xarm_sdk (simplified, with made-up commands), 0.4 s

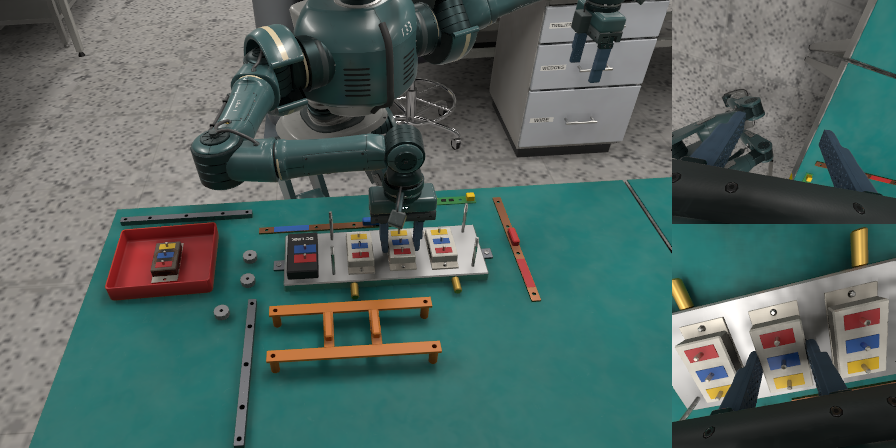R 459 -171 42, 0 0 -100, -45 -89 0, 46. L 362 339 207, 0 -3 -100, 92 -38 1, 80. Base. Camera 1084 -616 780, -66 34 -67, 49 87 -4
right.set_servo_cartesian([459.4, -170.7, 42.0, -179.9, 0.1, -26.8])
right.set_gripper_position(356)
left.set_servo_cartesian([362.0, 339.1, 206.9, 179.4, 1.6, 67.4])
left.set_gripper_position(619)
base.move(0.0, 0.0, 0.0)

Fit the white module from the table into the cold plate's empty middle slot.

right.set_servo_cartesian([459.8, -170.6, 37.2, -179.8, 0.0, -26.8])
right.set_gripper_position(278)
left.set_servo_cartesian([361.7, 339.2, 207.0, 179.4, 1.6, 67.4])
base.move(0.0, -0.1, 0.0)
